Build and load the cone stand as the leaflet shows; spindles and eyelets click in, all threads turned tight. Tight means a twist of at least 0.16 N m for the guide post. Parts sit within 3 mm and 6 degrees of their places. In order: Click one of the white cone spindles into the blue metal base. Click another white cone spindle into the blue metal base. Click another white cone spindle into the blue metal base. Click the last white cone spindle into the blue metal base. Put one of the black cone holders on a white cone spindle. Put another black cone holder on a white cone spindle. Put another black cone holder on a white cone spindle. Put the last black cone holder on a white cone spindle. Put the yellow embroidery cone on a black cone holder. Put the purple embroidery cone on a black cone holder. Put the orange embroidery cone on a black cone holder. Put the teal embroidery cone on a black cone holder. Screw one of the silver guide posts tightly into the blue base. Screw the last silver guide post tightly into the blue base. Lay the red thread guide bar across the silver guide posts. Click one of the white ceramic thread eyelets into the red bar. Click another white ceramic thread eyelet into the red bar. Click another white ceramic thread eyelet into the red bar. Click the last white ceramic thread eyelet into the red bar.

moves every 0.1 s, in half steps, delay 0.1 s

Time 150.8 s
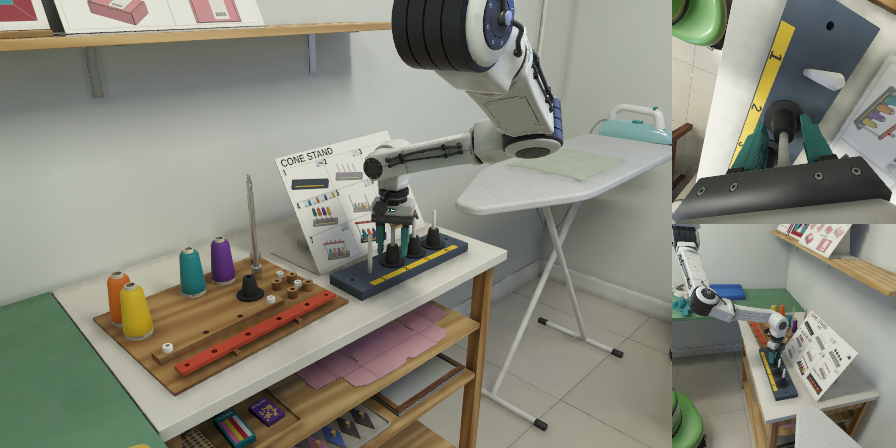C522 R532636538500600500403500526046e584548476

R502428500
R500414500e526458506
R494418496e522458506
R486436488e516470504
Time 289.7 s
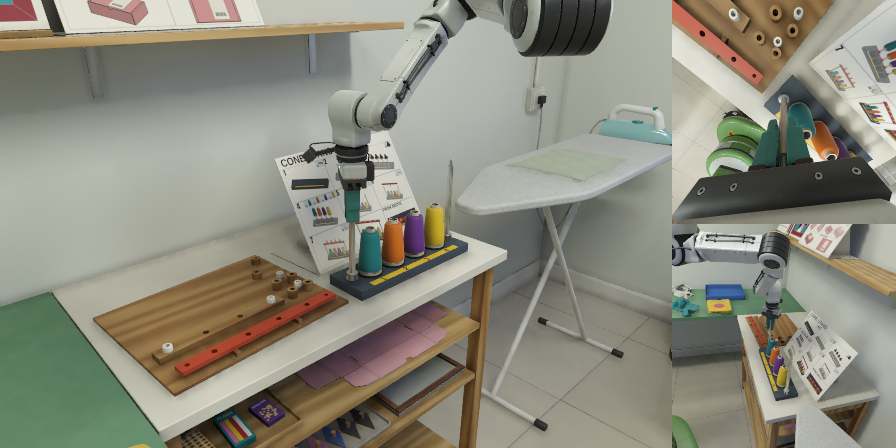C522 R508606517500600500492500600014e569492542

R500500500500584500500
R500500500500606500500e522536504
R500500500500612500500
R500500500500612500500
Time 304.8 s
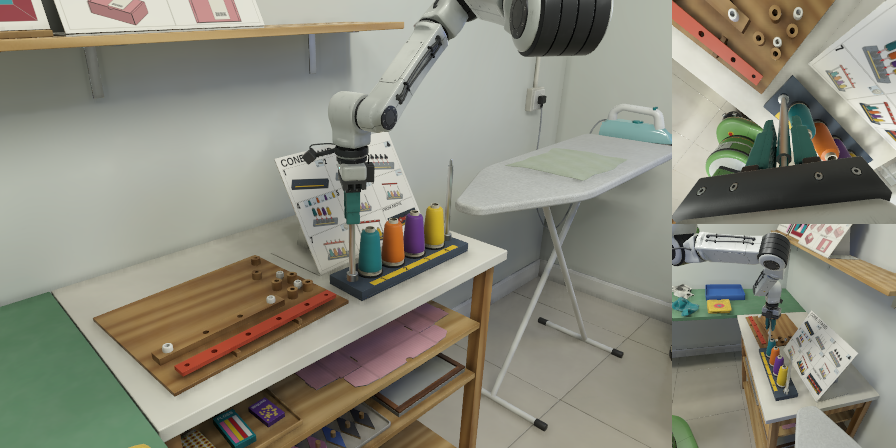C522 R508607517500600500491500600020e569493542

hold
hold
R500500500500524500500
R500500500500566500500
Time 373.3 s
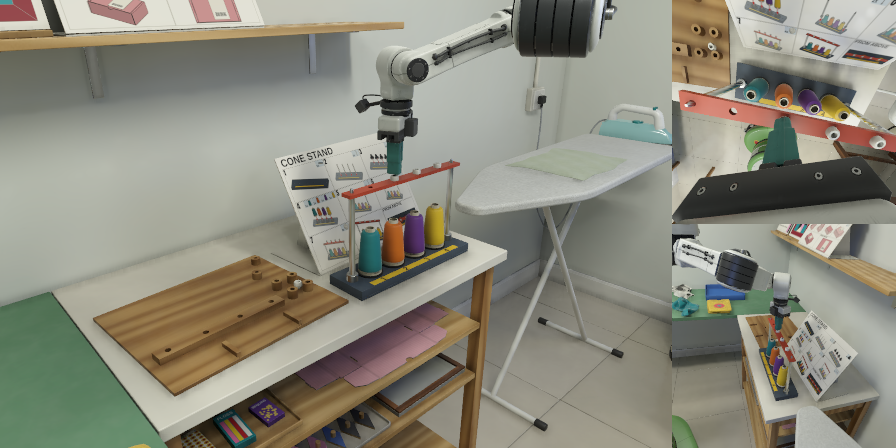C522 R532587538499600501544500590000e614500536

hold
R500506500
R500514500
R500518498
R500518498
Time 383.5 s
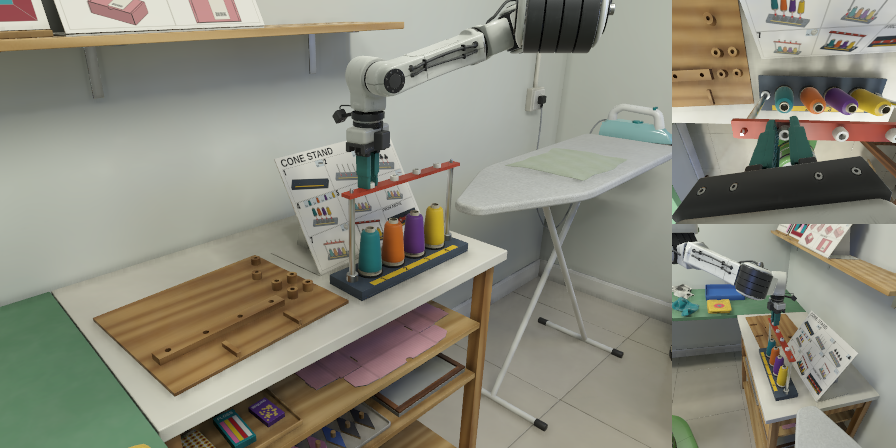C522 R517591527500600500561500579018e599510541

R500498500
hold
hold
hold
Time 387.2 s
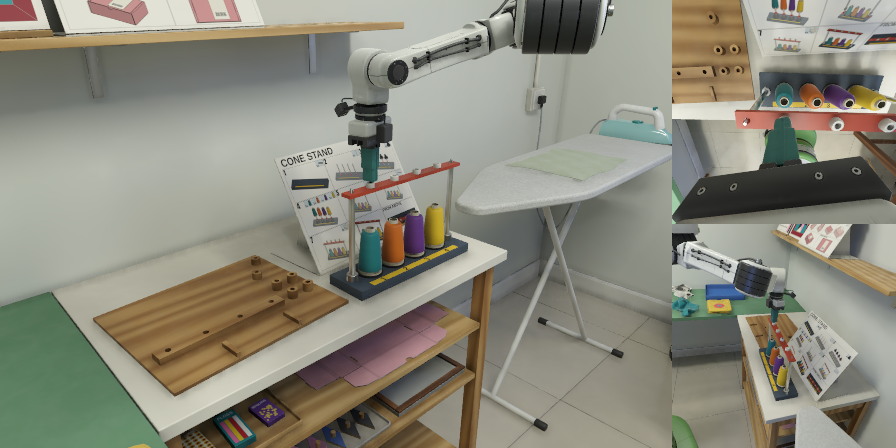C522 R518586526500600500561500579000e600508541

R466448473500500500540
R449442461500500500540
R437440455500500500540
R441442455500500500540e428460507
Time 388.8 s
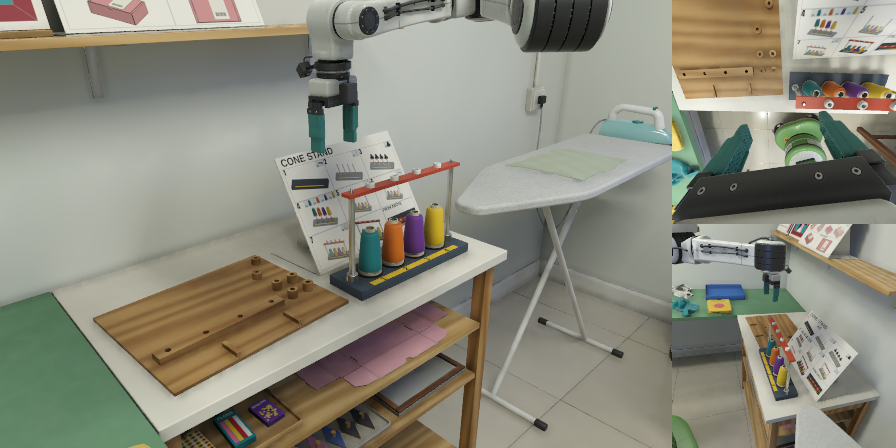C522 R499564510500600500561500579094e578495543

hold
hold
hold
hold
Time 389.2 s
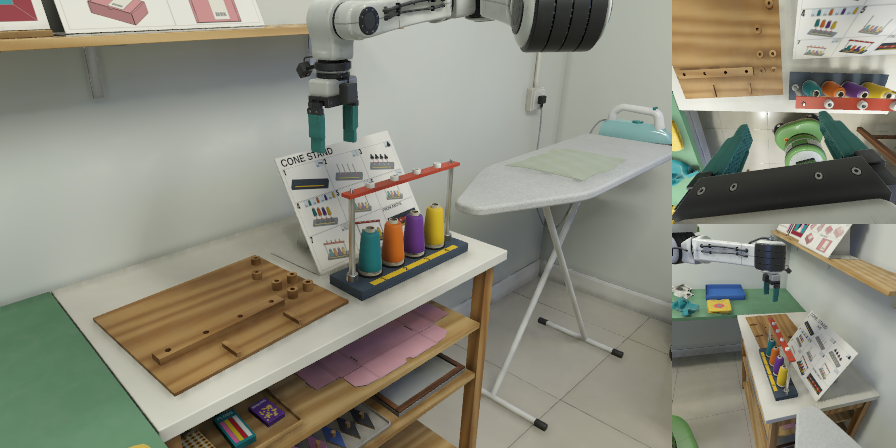C522 R499564510500600500561500579094e578495543

done
